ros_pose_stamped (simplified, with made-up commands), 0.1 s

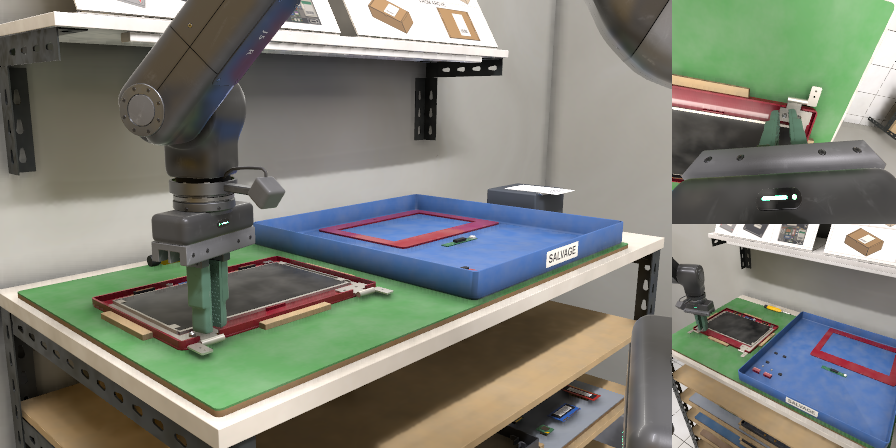R 584 -10 829, 0 0 -100, 8 100 0, 13. Base. Camera 179 532 1064, 42 -89 -20, -91 -42 0
pose: {position: {x: 0.5842, y: -0.0096, z: 0.8288}, orientation: {x: -0.038, y: -0.999, z: 0.000, w: 0.000}}
gripper: {position: 0.0127}
base: {forward: 0.0000, left: 0.0000, turn_left: 0.000}

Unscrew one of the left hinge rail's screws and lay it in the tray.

pose: {position: {x: 0.5842, y: -0.0096, z: 0.8279}, orientation: {x: -0.038, y: -0.999, z: 0.000, w: 0.001}}
gripper: {position: 0.0207}
base: {forward: 0.0000, left: -0.0001, turn_left: 0.000}
